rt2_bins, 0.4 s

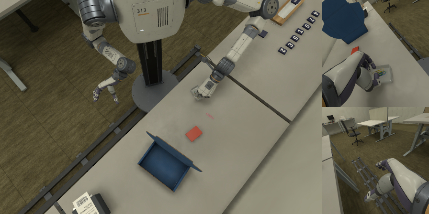R 291 -317 115, 64 -27 -72, -39 -92 0, 96, tips 15 -12 123, 21 106 124, 4 106 125, -13 107 122, -28 104 102. L 349 186 34, -12 -12 -99, -62 78 -2, 7, tips 17 -30 107, 18 -60 108, 7 -44 68, -10 -41 61, -21 -40 55. Base. Camera 712 -118 1013, -33 7 -94, 26 96 -2

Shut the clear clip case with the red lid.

0 128 128 128 128 128 128 0 128 128 128 128 128 128 128 128 128 128 128 128 128 128 128 157 116 135 135 127 176 241 128 126 128 128 127 128 128 129 132 128 128 131 128 128 130 128 128 128
